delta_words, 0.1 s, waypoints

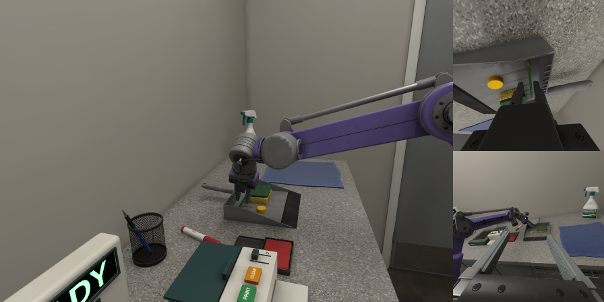R 593 73 760, -98 20 3, 10 35 93, 80. L 39 368 783, -1 83 56, -92 -22 31, 21. Camera 405, -1 25 97, 100 4 0

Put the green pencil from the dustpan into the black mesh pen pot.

R right 0 L left 2 down 14 away 4 tipright 1
